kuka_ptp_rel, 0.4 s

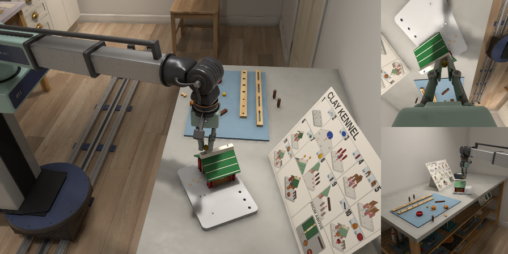R joints 22 97 216 215 0 -97 71, 872 -328 158, 0 0 -100, -100 5 0, 13. Torso joints 615. Camera 936 -1012 826, -12 74 -66, 99 12 -4

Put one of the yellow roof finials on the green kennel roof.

PTP_REL {A1 0.01, A2 -0.27, A3 -0.3, A4 -0.3, A5 0.00, A6 0.27, A7 -0.01}
GRIP(9.7)
